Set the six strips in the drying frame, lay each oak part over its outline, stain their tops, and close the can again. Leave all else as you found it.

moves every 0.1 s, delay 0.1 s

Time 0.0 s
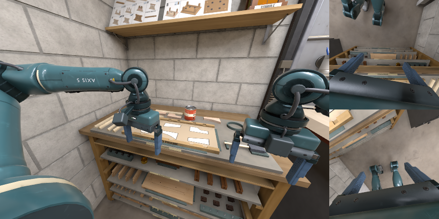C522 R559563303500600500587500450110e608520249 L478561326500600500413500549110e405508313 E530522

hold
E490508
E465528
E433553
E409572
E403578
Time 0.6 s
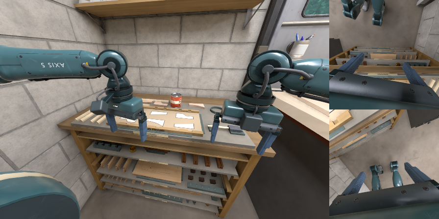C530 R545560314500600500594500466110e603517268 L462558322500600500406500533110e392505296 E520530

E418566
E449541
hold
hold
hold
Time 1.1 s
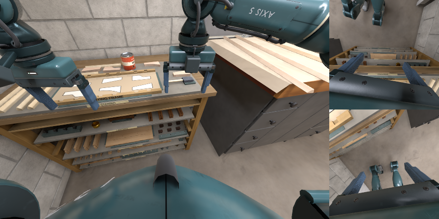C545 R514555328500600500600500499110e584512305 L433553308500600500400500500110e375499260 E500546

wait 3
R500499500 L500499500
R500495500e500495500 L500495500e500495500
R500488500e500488500 L500488500e500488500
R500481500e500481500 L500481500e500481500
R500476500e499477500 L500476500e501478500
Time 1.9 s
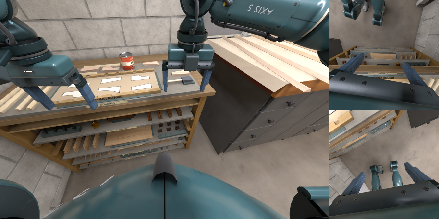C546 R513554328500600500600500500110e583512305 L432553307500600500400500499110e375499259 E500546

R500474500e499477500 L500474500e501477499
R500477500e500479500 L500477500e501479500
R500480500e500480500 L500480500e500480500
R500481500e500480500 L500481500e500480500
R500480500e500480500 L500481500e500480500
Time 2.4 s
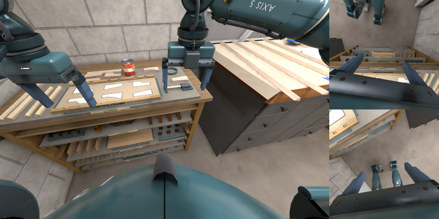C546 R513553328500600500600500500110e583511305 L432551308500600500400500499110e376499259 E500546

R500480500e500480500 L500481500e500480500
R500484500e500482500 L500484500e499482501
R500490500e501486501 L500489500e499485501
hold
R500500500
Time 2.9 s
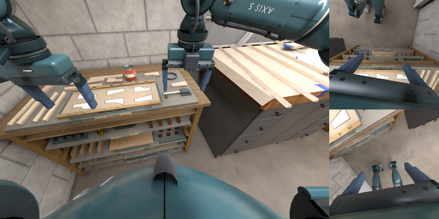C546 R513554328500600500600500500110e583512305 L432553308500600500400500499110e375499259 E500546

hold
hold
hold
hold
L499500500500499500500
L496500500500496500500
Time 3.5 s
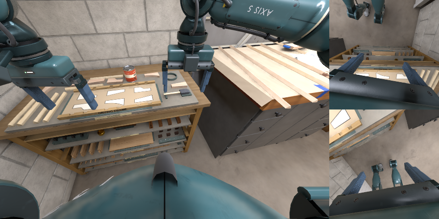C546 R513554328500600500600500500110e583512305 L432553308500600500400500499110e375499259 E500546

L492500501501493500500
L488499501501490500500e496502490
L485500501501487500500e495501487
L483500501502484500500e494504486
L481501500502481499500e493507485
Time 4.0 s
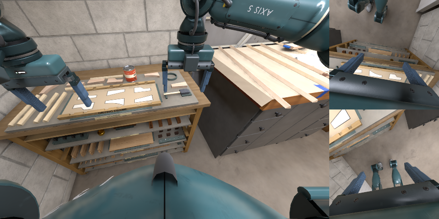C546 R513554328500600500600500500110e583512305 L426553308500600502402500481110e373501255 E500546

L479502499501479498500e492509483
L478503499501477498500e491511482
L477505499501475498500e491513482
L478507498501474497500e491516483
L479509497500473496500e491519483
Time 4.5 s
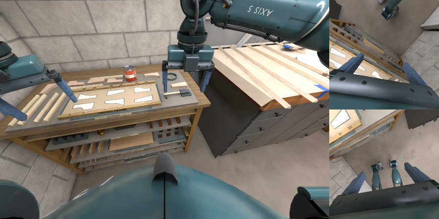C546 R513555328500600500600500500110e583512305 L415555307503600505419505441110e369506246 E500546

L481511497500473495500e492521485
L484513498499473495500e492523488
L488515499498473494500e493524492
L492517500497473494500e493527495
L496518501496475494500e494528499
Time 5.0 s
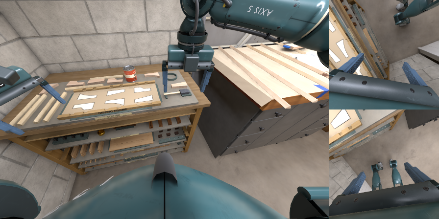C546 R513555328500600500600500500110e583512305 L406562307511599506460510409110e364519239 E500546

L500519502496476494500e496528503
L504519504495477495500e497526507
L509519505495479495500e498524511
L512519506494481496500e500525513
Re500498499 L514516508494482498500e501521518
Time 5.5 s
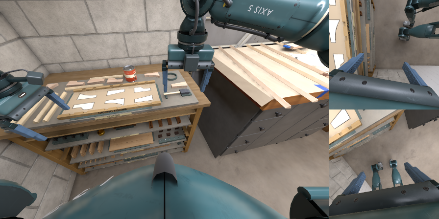C546 R513554328500600500600500500110e583512305 L408573309519598504503503400110e362533241 E500546

L516514509495483499500e503516521
L520512511495482500500e503514525
L519511510495485501500e504509524
L516509508495488503500e505506524
L515507508496489504500e505503523
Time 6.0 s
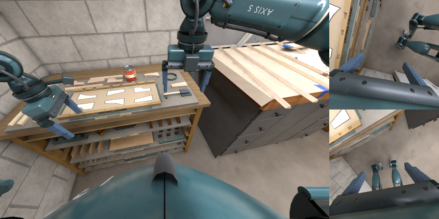C546 R513554328500600500600500500110e583512305 L418580314518598500532494406110e364543253 E500546

L514505509498489504500e507500523
L512504508498490505500e505498519
L510503507499491505500e506495518
L509502506500492505500e505494515
L507501505500493505500e506495515
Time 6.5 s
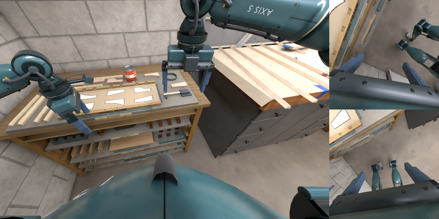C546 R513555328500600500600500500110e583512305 L424582318509600499551494414110e367542265 E500546

L505500504500494505500e505495512
L504500504500495504500e503494509
L503500503500496503500e503494508
L502500502501497503500
L501499501
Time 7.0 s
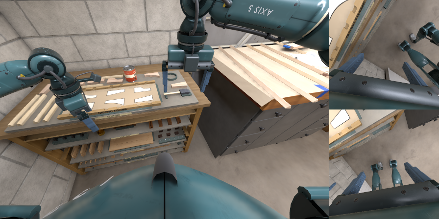C546 R513554328500600499600500500110e583511305 L427582320501600500559499420110e369539271 E500546

hold
hold
hold
B502501499
B508504494
B519510485
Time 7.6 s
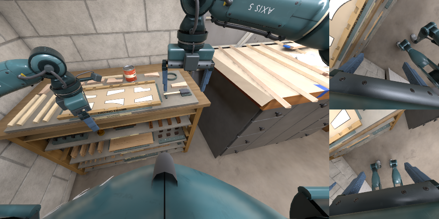C546 R513554328500600500600500500110e583512305 L427581320500600500560500420110e370539272 E500546

B531516476
B540521469
B548524464
B553526460
B556527458
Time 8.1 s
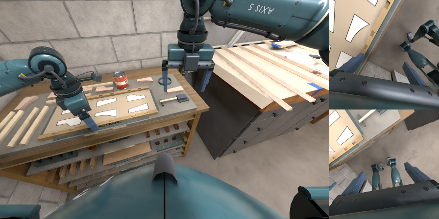C546 R513554328500600500600500500110e584512304 L427582320500600501560500420110e371539267 E500546

B556527458
B553526459
B548524463
B542521468
B533516475
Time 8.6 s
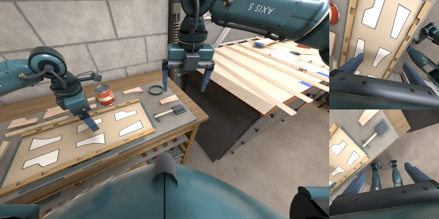C546 R513554328500600499600500500110e584512303 L427582320500600500560500420110e371539268 E500546

B522511483
B511506491
hold
hold
hold
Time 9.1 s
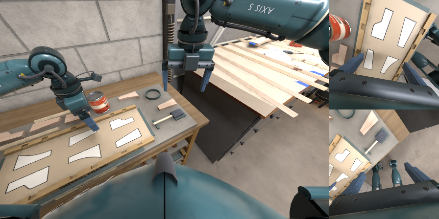C546 R513554328500600499600500500110e583512305 L427582320500600500560500420110e370539272 E500546

hold
hold
hold
L499500499500499500460
L491501496500497500460
L481503492500493500460
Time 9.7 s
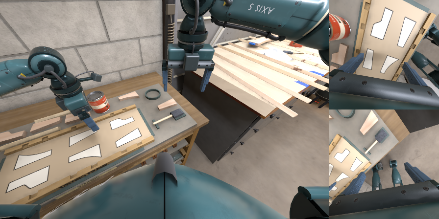C546 R513554328500600500600500500110e583512305 L427582320500600500560500420109e370539272 E500546

L467504486500488500460
L455505481500483500460
L447506478500480500460
L445507477500479500460
L444507477500479501468
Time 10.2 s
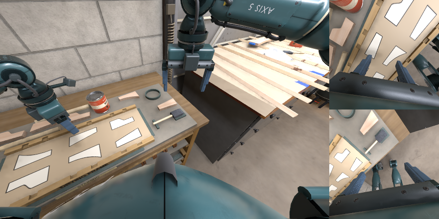C546 R513554328500600500600500500110e583512305 L407584312500600501579500438063e363538251 E500546

L443507476500479501500
L443507476499479500500
L444507476500479500500e505497462
L444507476500478501500
L443507476500478501500
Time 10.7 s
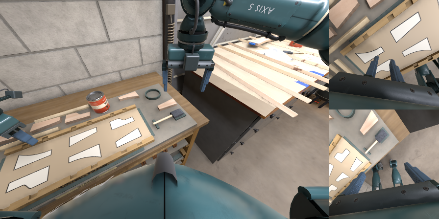C546 R513554328500600500600500500110e583512305 L376588299501600500597500474031e363534224 E500546

L443507476500479501500
L443507476500479500500e504499486
L445507477500479500500e503502490
L445507477500479501500
L445508477499479501500
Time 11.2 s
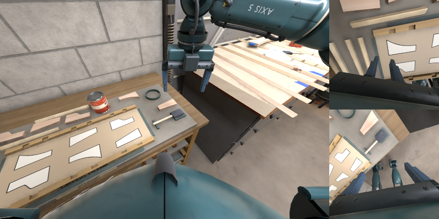C546 R513554328500600500600500500110e583512305 L345593286501600501599499516031e366533213 E500546

L447508478500480501500
L456510482500484501500
L467512487500488501500
L481515493500493500500
L493515498
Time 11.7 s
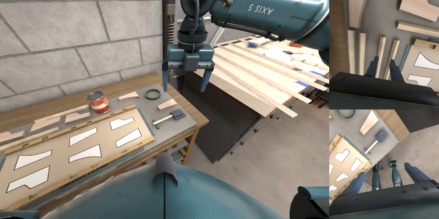C546 R513554328500600500600500500110e583512305 L319598275500600500588500547031e365533216 E500546

L499510500500500501500e499505501
hold
L500501500
hold
hold
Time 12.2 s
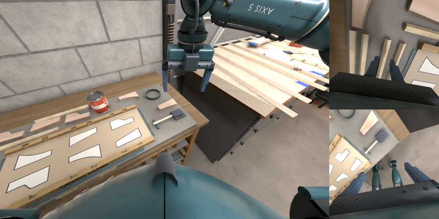C546 R513554328500600500600500500110e583512305 L317602274500600501587500549031e365534217 E500546

hold
L501506499
L502513498499499500500
L501518498
L501520499
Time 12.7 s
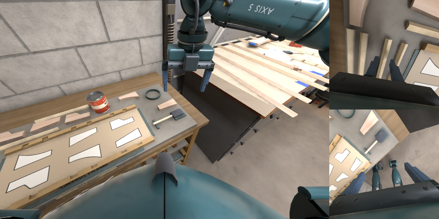C546 R513554328500600500600500500110e583512305 L318606274500600500587500550031e365534217 E500546

L500518499
L500515499
L500509500
L500504500500501500469
L500501500
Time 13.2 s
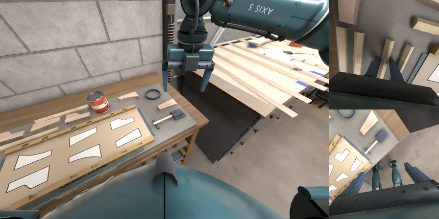C546 R513554328500600500600500500110e583512305 L318614274500600500587500550031e364535219 E500546

hold
hold
hold
hold
L500498500
L500491500
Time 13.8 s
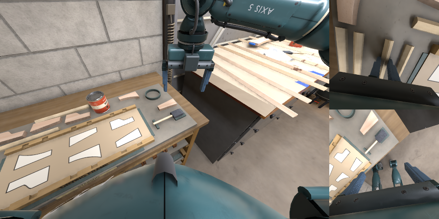C546 R513554328500600500600500500110e583512305 L318614274500600500587500549019e364535219 E500546

L501484501
L508482504
L516484509
L529487517499500501500e502498494
L541489525498500502500e501501497
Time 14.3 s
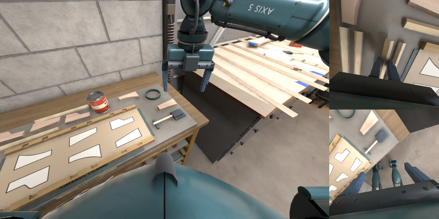C546 R513554328500600500600500500110e583512305 L321607276500600500587501549019e365533217 E500546

L548491529498500502500
L550493530498500502500
L550495529498500502500
L550496529498500502500
L551497530498500502500
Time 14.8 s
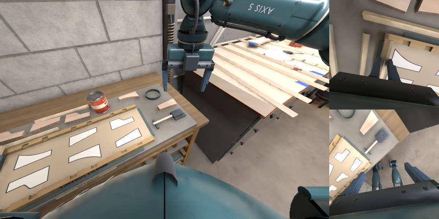C546 R513554328500600500600500500110e583512305 L346602290494600496587507549019e364533220 E500546

L551497530498500502500
L551498529498500502500
L550500529498500502500
L549501529498500502500
L547502528498500502500
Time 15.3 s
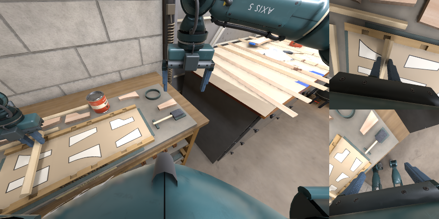C546 R513554328500600500600500500110e583512305 L374601306489599492586513549019e362537238 E500546

L539506523498500502500
L529509517e505504532
L517512509e504502517
L506511504
L501509500
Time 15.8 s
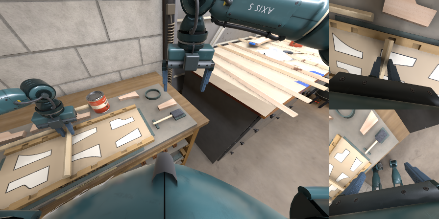C546 R513554328500600500600500500110e583512305 L393604317486598490586517548019e364541257 E500546

L500504500500500500500
L500502500
hold
hold
hold
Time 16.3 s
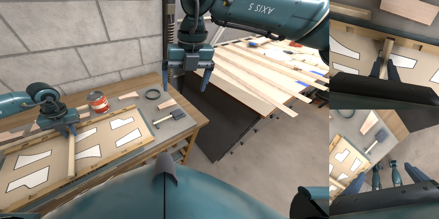C546 R513554328500600500600500500110e583512305 L393607318486599490586517548019e365541258 E500546

L500503500
L499506499
L499507499500501501500
L499506499
L500505501500501500500
L500506503501501499500
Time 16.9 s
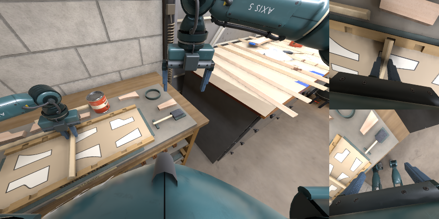C546 R513554328500600500600500500110e583512305 L393609318485598490586518548019e365542258 E500546

L500507505502502499500
L500507505502501499500
L501505504503499497500
L502505503504498495500
L501506501506499492500
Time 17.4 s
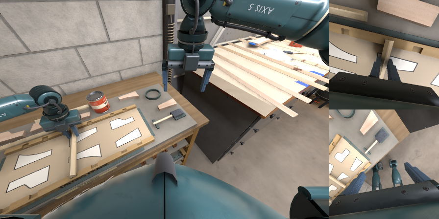C546 R513554328500600500600500500110e583512305 L393610319487599492586515548019e365542258 E500546

L501505499506500491500
L500505499504500494500
L500505498502500497500
hold
hold
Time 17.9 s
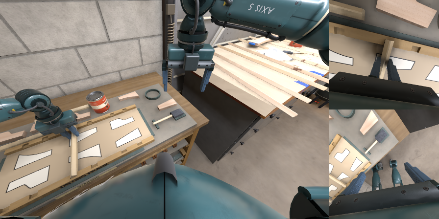C546 R513554328500600500600500500110e583512305 L393611319499600500587501549019e363541251 E500546

L500500499
L500494499
L500485499
L501480499500500499500
L502481500501500496500
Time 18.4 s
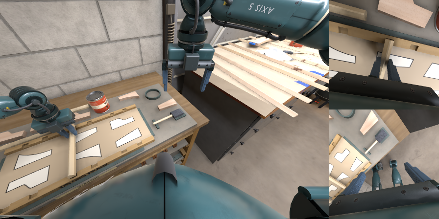C546 R513554328500600500600500500110e583512305 L393607318499600501587500549019e363540250 E500546

L503487500502500493500
L503497498503500490500
L503505498504500488500
L502512498502500492500
L501515499
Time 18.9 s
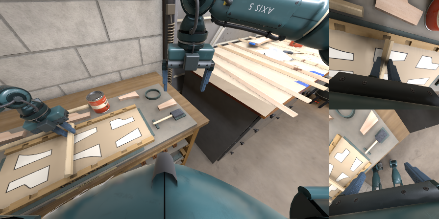C546 R513554328500600500600500500110e583512305 L395604318515599506586484549019e362538244 E500546

L501511500500500499500
L500506500
hold
hold
hold
L500502501
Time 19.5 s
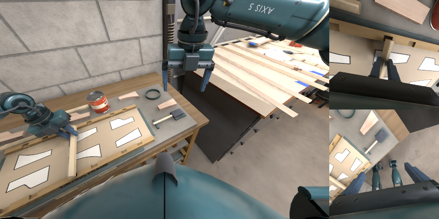C546 R513554328500600500600500500110e583512305 L395608318517598506586483549019e362539244 E500546

L500505501
L500506501501500501500
L500507501
L498507502
L497508502500499501500
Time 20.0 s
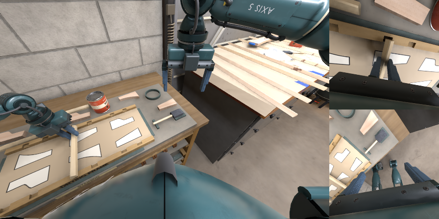C546 R513554328500600500600500500110e583512305 L395609318516598507586482549019e362539245 E500546

L495509503500499502500
L494510503500499503500
L494511502499501505500
L496510500497503507500
L498512499495502509500
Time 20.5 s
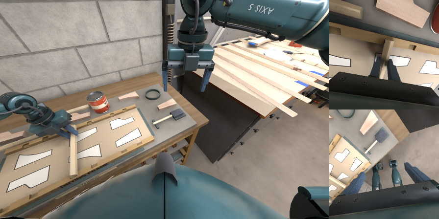C546 R513554328500600500600500500110e583512305 L393609319512599506586486549019e362539246 E500546

L501512499494500510500
L501512499495500508500
L501513499
L501513499498500500500
L501513499498500500500
